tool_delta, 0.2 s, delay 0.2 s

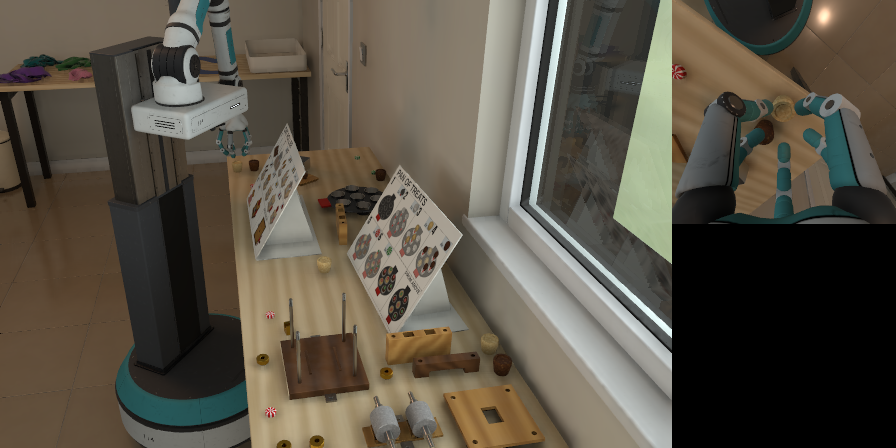R -379 842 2244, 0 100 0, 15 0 99, 52, tips 0 -34 146, 32 -11 147, 20 28 146, -20 28 146, -32 -11 146. Base. Camera 1773, 0 46 89, 100 0 0

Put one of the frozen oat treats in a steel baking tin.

R499498534500500500490t500506499i492503498m496495498r504495498l507503498 B500500500
